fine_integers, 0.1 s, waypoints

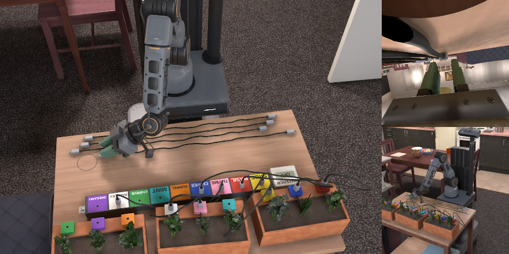R 411 -243 796, 4 -84 -54, 100 5 0, 24. Base. Camera 1196 -68 1886, -61 7 -79, 11 99 0
41116,-24333,79576,15676,16565,-8575,2433,0,0,0

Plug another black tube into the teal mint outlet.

41085,-24509,78330,15682,16558,-8565,2433,56,0,4
